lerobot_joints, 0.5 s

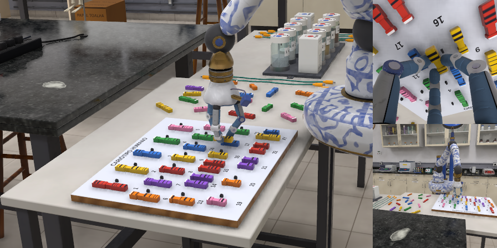R joints -59 33 -26 115 23 37 -13, 393 251 911, 1 -1 -100, 86 51 0, 17, tips 0 -16 146, 16 9 146, -14 8 146. Torso joints 578. Base. Camera -128 1631 1506, 38 -85 -35, -92 -39 -5
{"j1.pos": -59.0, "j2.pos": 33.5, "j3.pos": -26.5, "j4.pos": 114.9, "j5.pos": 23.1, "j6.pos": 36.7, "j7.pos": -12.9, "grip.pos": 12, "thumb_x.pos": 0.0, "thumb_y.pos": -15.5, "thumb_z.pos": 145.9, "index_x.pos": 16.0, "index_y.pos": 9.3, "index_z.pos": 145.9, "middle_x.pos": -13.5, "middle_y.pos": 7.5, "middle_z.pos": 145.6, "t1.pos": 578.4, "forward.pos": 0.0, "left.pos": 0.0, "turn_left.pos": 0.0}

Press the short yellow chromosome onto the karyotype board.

{"j1.pos": -59.1, "j2.pos": 34.6, "j3.pos": -25.4, "j4.pos": 114.1, "j5.pos": 23.8, "j6.pos": 36.1, "j7.pos": -12.7, "grip.pos": 2, "thumb_x.pos": 0.0, "thumb_y.pos": -13.1, "thumb_z.pos": 144.4, "index_x.pos": 11.1, "index_y.pos": 6.3, "index_z.pos": 143.8, "middle_x.pos": -10.8, "middle_y.pos": 7.1, "middle_z.pos": 144.6, "t1.pos": 578.4, "forward.pos": -0.1, "left.pos": -0.1, "turn_left.pos": 0.0}
